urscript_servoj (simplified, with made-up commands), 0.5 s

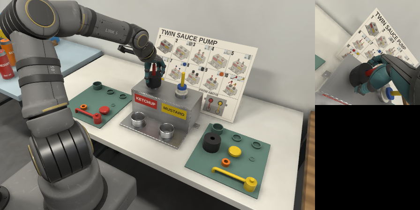R joints -64 34 -66 105 40 28 -8, 547 67 156, -2 0 -100, 98 -18 -2, 62, tips 12 3 105, 20 77 105, 5 76 105. Torso joints 534. Base. Camera -136 -322 616, 70 38 -60, 49 -87 2
servoj([-1.1183, 0.6017, -1.1507, 1.8411, 0.7031, 0.4856, -0.1475])
rq_move(60)
set_thumb([0.012, 0.003, 0.105])
set_index([0.020, 0.077, 0.105])
set_middle([0.005, 0.076, 0.105])
set_torso([0.534])
set_base([0.000, 0.000, 0.0000])

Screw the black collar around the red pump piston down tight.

servoj([-0.3412, 0.5275, -0.5161, 1.5951, 1.0255, 0.9818, -1.5976])
rq_move(57)
set_thumb([0.013, 0.002, 0.105])
set_torso([0.535])
set_base([0.000, 0.000, 0.0002])
